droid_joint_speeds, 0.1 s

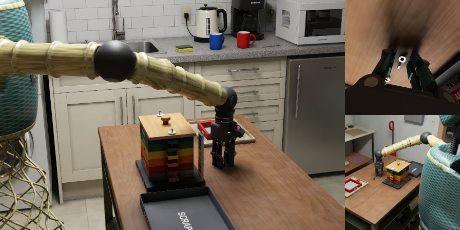R joints 94 18 60 73 103 65 -75, 874 -29 18, -1 0 -100, -80 -60 1, 35. Torso joints 680. Base. Camera 900 -1758 771, -11 94 -32, 99 11 -2

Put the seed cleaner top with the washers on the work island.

[0.04, 0.02, 0.01, 0.03, 0.02, 0.03, 0.00, 0.68, 0.001, 0.000, 0.000, 0.00]
